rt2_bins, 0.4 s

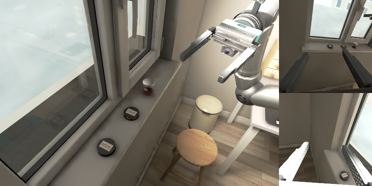R 312 -359 381, 88 40 -24, 42 -91 4, 80. L 374 65 285, 43 -88 -19, -83 -47 30, 80. Camera 526 -116 571, -23 -70 -67, -96 29 2

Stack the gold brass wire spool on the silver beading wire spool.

0 131 120 116 130 134 117 0 128 128 128 128 128 128 0
